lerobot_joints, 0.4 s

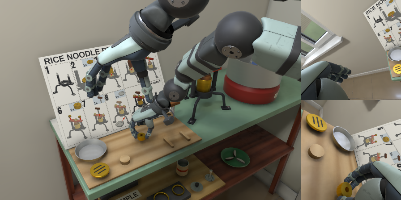R joints 107 -2 -36 82 -37 13 2, 602 -317 37, 0 0 -100, 99 10 0, 21, tips 12 23 104, 20 57 105, 5 56 105, -9 34 49. L joints 146 -8 56 78 57 -25 -2, 538 -45 355, 0 0 -100, -100 0 0, 81, tips 13 10 103, 18 -89 104, 3 -89 105, -11 -90 102. Torso joints 720. Base. Camera 368 321 582, 26 -81 -52, -95 -32 2
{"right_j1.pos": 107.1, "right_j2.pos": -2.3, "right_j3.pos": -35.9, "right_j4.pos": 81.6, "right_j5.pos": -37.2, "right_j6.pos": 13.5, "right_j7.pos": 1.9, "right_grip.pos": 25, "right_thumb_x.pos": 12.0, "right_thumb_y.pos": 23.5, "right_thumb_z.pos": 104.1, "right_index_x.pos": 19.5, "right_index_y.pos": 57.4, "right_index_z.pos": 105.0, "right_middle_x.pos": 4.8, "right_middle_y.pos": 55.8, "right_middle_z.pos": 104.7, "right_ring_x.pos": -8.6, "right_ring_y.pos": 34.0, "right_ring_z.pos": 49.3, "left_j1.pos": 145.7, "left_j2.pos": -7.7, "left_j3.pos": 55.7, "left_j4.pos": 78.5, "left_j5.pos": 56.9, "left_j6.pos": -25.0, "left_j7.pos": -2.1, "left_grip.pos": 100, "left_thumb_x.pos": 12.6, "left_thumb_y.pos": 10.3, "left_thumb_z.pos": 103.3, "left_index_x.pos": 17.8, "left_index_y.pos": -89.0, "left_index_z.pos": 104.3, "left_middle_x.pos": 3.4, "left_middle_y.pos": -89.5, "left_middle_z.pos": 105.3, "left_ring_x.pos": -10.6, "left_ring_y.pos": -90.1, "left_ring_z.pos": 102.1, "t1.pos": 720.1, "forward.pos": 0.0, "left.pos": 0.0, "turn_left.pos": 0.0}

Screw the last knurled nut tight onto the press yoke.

{"right_j1.pos": 115.5, "right_j2.pos": 4.2, "right_j3.pos": -43.3, "right_j4.pos": 86.2, "right_j5.pos": -47.3, "right_j6.pos": 8.6, "right_j7.pos": -6.7, "right_grip.pos": 7, "right_thumb_x.pos": 12.7, "right_thumb_y.pos": 37.3, "right_thumb_z.pos": 100.3, "right_index_x.pos": 19.3, "right_index_y.pos": 49.4, "right_index_z.pos": 103.1, "right_middle_x.pos": 4.9, "right_middle_y.pos": 48.8, "right_middle_z.pos": 102.7, "right_ring_x.pos": -8.6, "right_ring_y.pos": 35.5, "right_ring_z.pos": 46.8, "left_j1.pos": 145.6, "left_j2.pos": -7.7, "left_j3.pos": 55.7, "left_j4.pos": 78.4, "left_j5.pos": 56.9, "left_j6.pos": -25.0, "left_j7.pos": -2.1, "left_grip.pos": 100, "left_thumb_x.pos": 12.6, "left_thumb_y.pos": 10.3, "left_thumb_z.pos": 103.3, "left_index_x.pos": 17.8, "left_index_y.pos": -89.0, "left_index_z.pos": 104.3, "left_middle_x.pos": 3.4, "left_middle_y.pos": -89.5, "left_middle_z.pos": 105.3, "left_ring_x.pos": -10.6, "left_ring_y.pos": -90.1, "left_ring_z.pos": 102.1, "t1.pos": 720.1, "forward.pos": 0.1, "left.pos": 0.0, "turn_left.pos": 0.0}
